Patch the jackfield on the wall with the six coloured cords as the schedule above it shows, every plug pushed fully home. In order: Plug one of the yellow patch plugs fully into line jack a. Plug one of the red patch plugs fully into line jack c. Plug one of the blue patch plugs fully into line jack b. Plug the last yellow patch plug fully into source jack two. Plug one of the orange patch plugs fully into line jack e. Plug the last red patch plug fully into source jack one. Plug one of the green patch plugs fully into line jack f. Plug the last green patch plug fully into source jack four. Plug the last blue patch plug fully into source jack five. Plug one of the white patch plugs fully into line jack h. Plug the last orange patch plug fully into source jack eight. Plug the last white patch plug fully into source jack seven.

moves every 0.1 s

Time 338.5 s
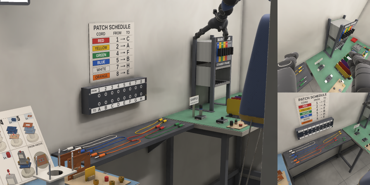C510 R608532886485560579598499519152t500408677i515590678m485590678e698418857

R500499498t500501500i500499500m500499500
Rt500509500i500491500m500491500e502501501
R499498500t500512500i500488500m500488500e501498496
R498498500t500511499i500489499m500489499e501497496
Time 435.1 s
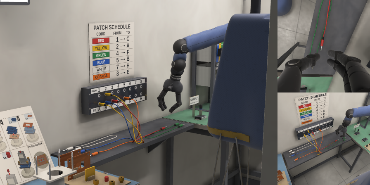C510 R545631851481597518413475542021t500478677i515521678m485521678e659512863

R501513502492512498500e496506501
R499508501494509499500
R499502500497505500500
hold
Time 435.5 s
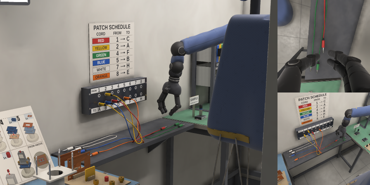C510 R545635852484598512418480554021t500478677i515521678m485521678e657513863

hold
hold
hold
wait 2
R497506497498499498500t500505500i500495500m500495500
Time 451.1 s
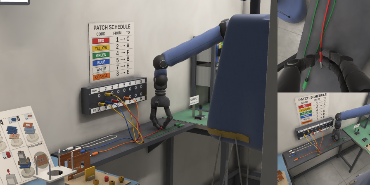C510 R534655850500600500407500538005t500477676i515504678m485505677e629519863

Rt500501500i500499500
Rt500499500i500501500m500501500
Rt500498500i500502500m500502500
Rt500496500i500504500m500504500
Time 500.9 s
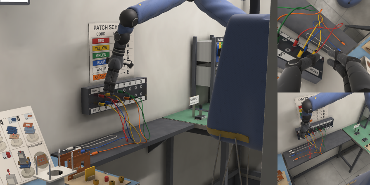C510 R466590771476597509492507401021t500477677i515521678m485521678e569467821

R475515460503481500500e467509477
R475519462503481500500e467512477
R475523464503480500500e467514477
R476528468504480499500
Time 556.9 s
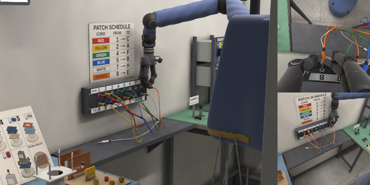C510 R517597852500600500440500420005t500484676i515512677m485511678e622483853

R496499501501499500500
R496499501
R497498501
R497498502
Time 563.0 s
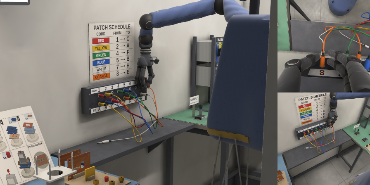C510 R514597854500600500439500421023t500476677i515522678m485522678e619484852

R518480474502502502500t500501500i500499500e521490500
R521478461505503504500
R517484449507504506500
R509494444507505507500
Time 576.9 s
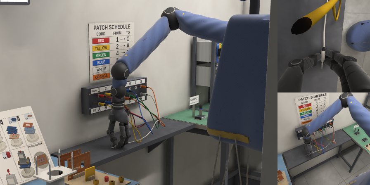C510 R478656765499600501575502434009t500481678i515513679m485512679e547504818

Rt500526487i500482491m500483491
Rt500533482i500476488m500477488
hold
hold
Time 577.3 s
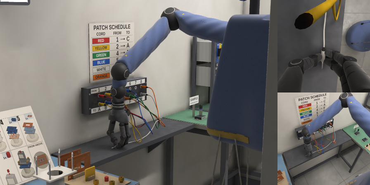C510 R478656765499600500575501434005t500484676i515512678m485511677e547505818

R505495495
R509485492500501500500
R514468488501504502500
R522456485501507505500e520471509
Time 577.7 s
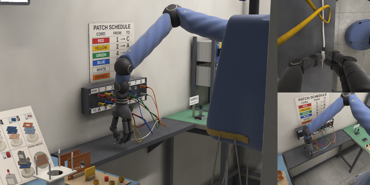C510 R482647762497600501573503431005t500484676i515512678m485511677e549500820

R532457485501510507500e526471514
R542466488502513508500e529478518
R549479493502514509500e529487520
R554491498501514509500e530494522
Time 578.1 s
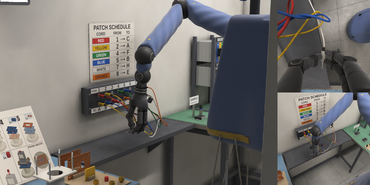C510 R501635758484599505558514419005t500484676i515512678m485511677e561489826

R555495505500514508500e531497522
R556495511500515507500e533498523
R553493518500515506500e538498525
R549493525500516505500e544499528
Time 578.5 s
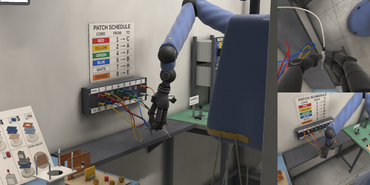C510 R524633764474596510536519409005t500484676i515512678m485511677e576487836

R543493533499516504500e552500529
R539491538498516503500e562500530
R533488542498516501500e568498528
R528484544498517501500e571496524
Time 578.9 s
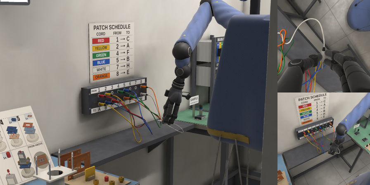C510 R540629782473595513513517402005t500484676i515512678m485511677e601487848

R520478545497517501500e574494519
R513472545497517501500t500530484i500476488m500477488e572495514
R503468543497517500500e564509514
R494464542497517499500e554523515
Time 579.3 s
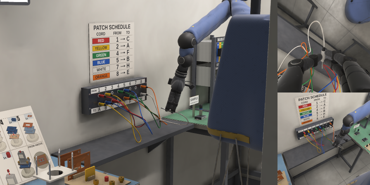C510 R544617801475596514487511401005t500484676i515512678m485511677e631486855

R487462538496516498500
R480460536496516497500
R476458532496515495500
R474459531495515494500e495476491
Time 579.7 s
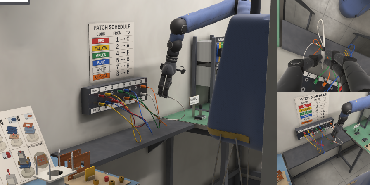C510 R536600817483598511465505406005t500484676i515512678m485511677e640485856

R473462532494515494500e489475489
R471467534494514494500e482482491
R466483535494514493500e468494494
R462500534494513493500e457503496
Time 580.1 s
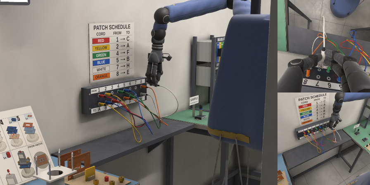C510 R523590832495600504446500416005t500484676i515512678m485511677e631477852

R463513529496511494500e456509497
R469516523498508496500e462512498
R479514514499504498500e475511499
R489507508
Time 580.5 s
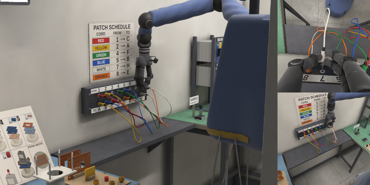C510 R511596841501600499438500421005t500484676i515512678m485511677e616480850

R496502502
hold
hold
hold
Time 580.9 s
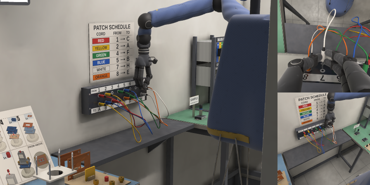C510 R510597842500600500439500421005t500484676i515512678m485511677e614481850

hold
hold
Rt500529485m500476488
hold
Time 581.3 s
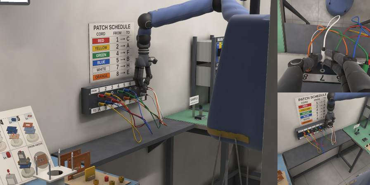C510 R510597842500600500439500421005t500484676i515512678m485511677e614481850

hold
hold
hold
hold
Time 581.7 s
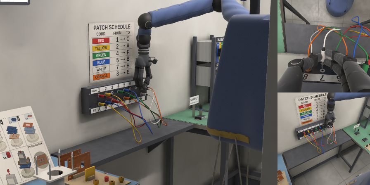C510 R510597842500600500439500421005t500484676i515512678m485511677e614481850

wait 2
R499499499500499500500
R498499499500497500500
R497498500500497500500
R496498501501498500500
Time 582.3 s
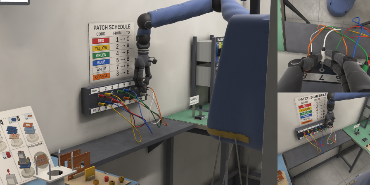C510 R509597842500600500441500419005t500484676i515512678m485511677e613481850

R496498502
R496498502
R496498502
R496499501
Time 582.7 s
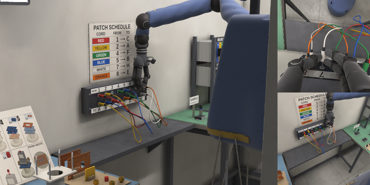C510 R507597844500600500442500419005t500484676i515512678m485511677e612481849

R496498501
R496498501
R496498502
R495498502
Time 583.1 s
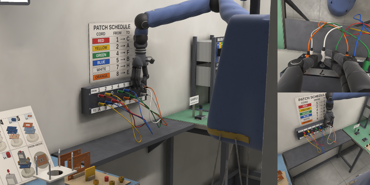C510 R506597845500600500442500419005t500484676i515512678m485511677e610481849

R494499502
R494499503
R496498502
R497498501
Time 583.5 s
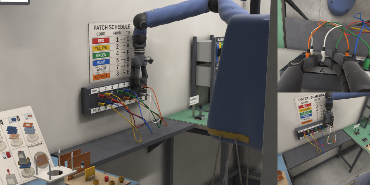C510 R505597846500600500442500419005t500484676i515512678m485511677e609481849

hold
R500499499500500500500
hold
hold
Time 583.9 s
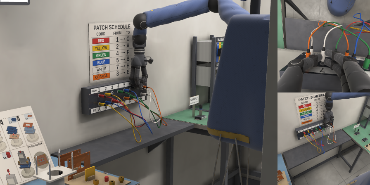C510 R505597846501600500441500419005t500484676i515512678m485511677e609481849

hold
hold
hold
R500498498500500501500t500525488i500479489m500479489
Rt500511496i500491496m500491496
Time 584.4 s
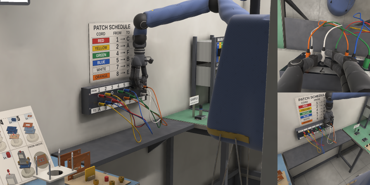C510 R505597846500600500441500419005t500484676i515512678m485511677e609481849

Rt500499500i500501500m500501500
R501498497t500498500i500502500m500502500
R501499497t500497500i500503500m500503500
R502500497t500497500i500503500m500504500
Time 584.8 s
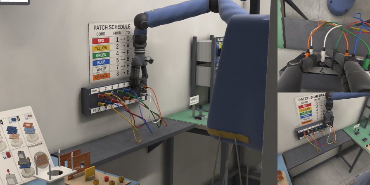C510 R505597846500600500441500419011t500481676i515515678m485514678e610481849

R505500495500501500500t500495500i500506500m500507500
R507500494501502500500t500497500
R507500494501502500500t500499500
R505500494500502500500
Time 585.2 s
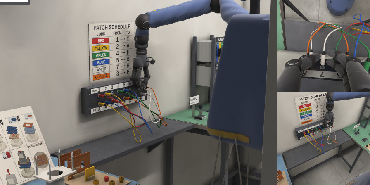C510 R507598844500600500439500420020t500477677i515520678m485520678e612482850

R503500496
hold
hold
hold
Rt500505500i500495500m500496500
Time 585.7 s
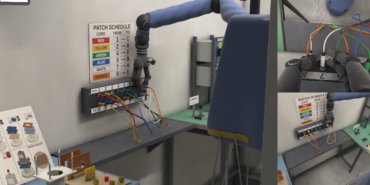C510 R508598843500600500439500421020t500478676i515520678m485520678e612482850

hold
Rt500505500i500495500
Rt500499500i500495500m500496500
Rt500499500i500495500m500496500
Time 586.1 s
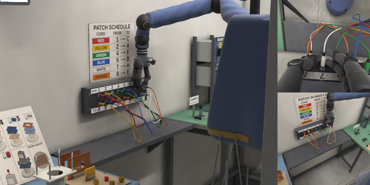C510 R508598843500600500439500421011t500481677i515514678m485516678e612482850

Ri500495500m500496500
Ri500495500m500501500
Ri500495500
Rt500512496i500492497m500491497
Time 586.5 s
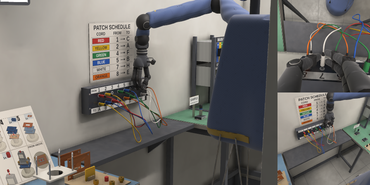C510 R508598843500600500439500421010t500480677i515510679m485515678e612482850

Rt500524489i500484491m500481492
Rt500533483i500476487m500475489
Rm500476489
R499498499
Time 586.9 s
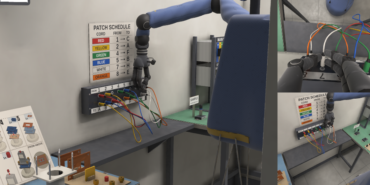C510 R508598843500600500439500421005t500484676i515509678m485512677e612482850

R496499501
R493499503
R491498506
R490498507
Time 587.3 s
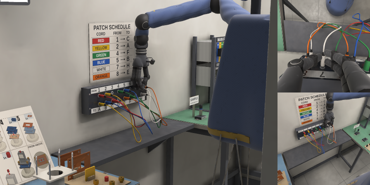C510 R506598845500600500439500421005t500484676i515509678m485513677e611483850

R490499506
R492499504
hold
hold
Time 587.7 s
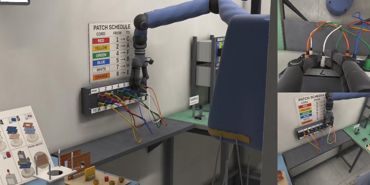C510 R505598845500600500439500421005t500484676i515509678m485512677e609483849

R496499502t500525486i500481490m500480491
Rt500506495i500500497m500499497
R497499501t500483500i500523500m500520500
R498498500t500475501i500530501m500521501
R501498497t500472502i500529501m500527501
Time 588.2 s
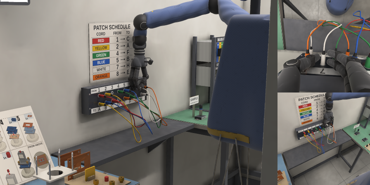C510 R504598846500600500439500421032t500471676i515526678m485526677e609483850

R504496495t500486501i500515500m500517501
R508491494t500490501m500511500
R512485492501500501500t500491501i500501500m500502500e512492500
R518474486503500503500
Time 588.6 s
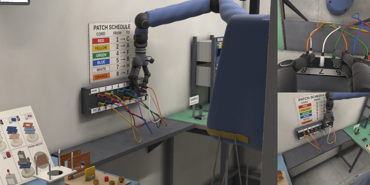C510 R507595844499600501439500421060t500459676i515541678m485542678e612481850

R523463480505501506500
R522456474507501509500t500500501m500499500
R519456473509500511500t500503500e540483499
R516457472509500511500e536482496
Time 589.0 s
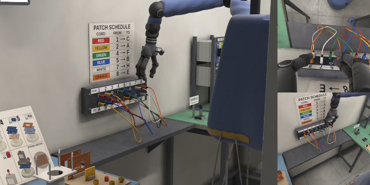C510 R515579835486598511439500421063t500456677i515541678m485541678e629473850

R515456472509500511500e534483495
R515457472509500511500e532485494
R516458472509500511500e530484492
R515462474507500509500e529476487
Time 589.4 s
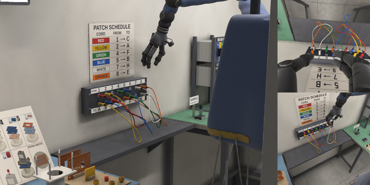C510 R522561824470592525438501421061t500457677i515541678m485541678e643465846

R512467477504499507500e526475486
R509476483503499506500e520486491
R506487489503500505500
R502494495502500503500
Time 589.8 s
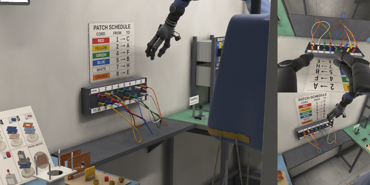C510 R526551817461587530439500421061t500457677i515541678m485541678e651457841

R500497498501500501500
hold
hold
hold
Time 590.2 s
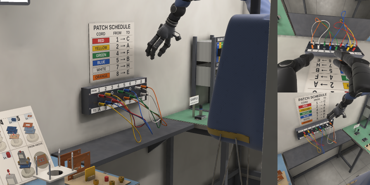C510 R525550817460586531439500421061t500457677i515541678m485541678e651456841

hold
hold
hold
hold
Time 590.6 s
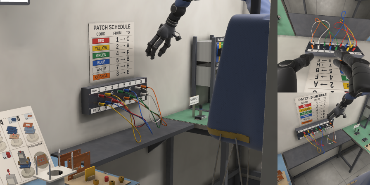C510 R526550817460586531439500421061t500457677i515541678m485541678e651456841

hold
hold
hold
hold
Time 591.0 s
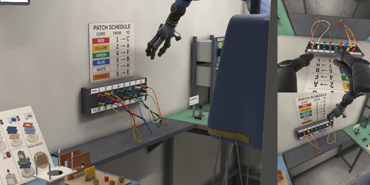C510 R526550817460586531439500421061t500457677i515541678m485541678e651456841

done
